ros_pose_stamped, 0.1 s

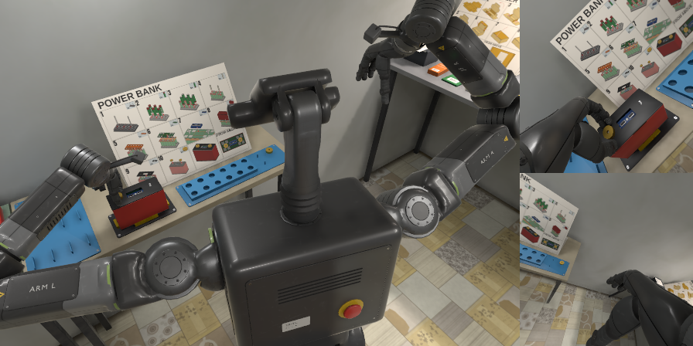R 359 -298 340, 0 0 -100, 100 0 0, 96, tips 15 -12 123, 21 106 124, 4 106 125, -13 107 122, -28 104 102. L 410 365 104, 0 0 -100, -99 -11 0, 27, tips 15 -26 124, 23 -67 125, 6 -68 125, -10 -42 59, -22 -40 54. Base. Camera -308 160 761, 71 -18 -67, -27 -96 -2
right_pose: {position: {x: 0.3586, y: -0.2978, z: 0.3397}, orientation: {x: -0.707, y: -0.707, z: 0.000, w: 0.001}}
right_gripper: {position: 0.0960}
right_thumb: {thumb_x: 0.0149, thumb_y: -0.0120, thumb_z: 0.1231}
right_index: {index_x: 0.0211, index_y: 0.1057, index_z: 0.1242}
right_middle: {middle_x: 0.0040, middle_y: 0.1063, middle_z: 0.1253}
right_ring: {ring_x: -0.0125, ring_y: 0.1067, ring_z: 0.1216}
right_little: {little_x: -0.0281, little_y: 0.1044, little_z: 0.1022}
left_pose: {position: {x: 0.4100, y: 0.3648, z: 0.1038}, orientation: {x: 0.746, y: -0.666, z: 0.002, w: 0.002}}
left_gripper: {position: 0.0269}
left_thumb: {thumb_x: 0.0150, thumb_y: -0.0258, thumb_z: 0.1244}
left_index: {index_x: 0.0234, index_y: -0.0675, index_z: 0.1249}
left_middle: {middle_x: 0.0065, middle_y: -0.0678, middle_z: 0.1250}
left_ring: {ring_x: -0.0101, ring_y: -0.0416, ring_z: 0.0594}
left_little: {little_x: -0.0220, little_y: -0.0404, little_z: 0.0536}
base: {forward: 0.0000, left: 0.0000, turn_left: 0.000}

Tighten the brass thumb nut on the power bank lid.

right_pose: {position: {x: 0.3586, y: -0.2978, z: 0.3396}, orientation: {x: -0.707, y: -0.707, z: 0.000, w: 0.001}}
left_pose: {position: {x: 0.4110, y: 0.3652, z: 0.1030}, orientation: {x: 0.888, y: -0.459, z: 0.000, w: 0.001}}
left_gripper: {position: 0.0273}
left_thumb: {thumb_x: 0.0154, thumb_y: -0.0257, thumb_z: 0.1245}
left_index: {index_x: 0.0234, index_y: -0.0671, index_z: 0.1249}
left_middle: {middle_x: 0.0065, middle_y: -0.0684, middle_z: 0.1249}
left_ring: {ring_x: -0.0100, ring_y: -0.0415, ring_z: 0.0610}
left_little: {little_x: -0.0220, little_y: -0.0404, little_z: 0.0553}
